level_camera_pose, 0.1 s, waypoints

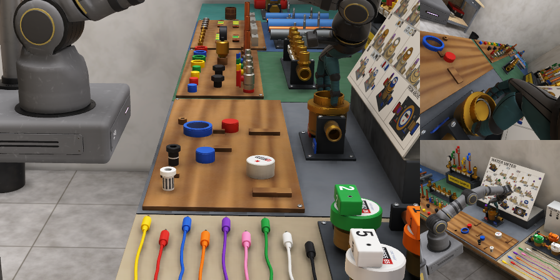R 221 341 1253, 1 100 0, -12 0 99, 53, tips 13 4 104, 20 70 105, 6 69 106. Base. Camera 1264, 0 32 95, 100 0 0
R555585563501600500488500599053t500500500i500500500m500500500 B500500500

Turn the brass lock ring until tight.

R555585563500600500497500600050t499502500i499500500m500499500
